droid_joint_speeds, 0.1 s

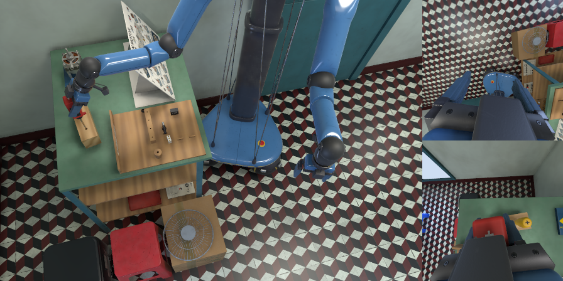R joints 49 25 82 -4 -72 8, 478 -705 237, 32 -48 -82, -84 -54 -1, 46. L joints 2 28 81 0 -109 -2, 595 231 219, 0 0 -100, 0 -100 0, 94. Torso joints 831. Base. Camera 1103 -108 1356, -46 -3 -89, -15 99 4

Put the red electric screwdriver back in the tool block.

[0.01, -0.02, -0.12, 0.00, 0.14, 0.00, 0.61, 0.00, 0.00, 0.00, 0.00, 0.00, 0.00, 0.00, 0.000, 0.000, 0.000, 0.00]
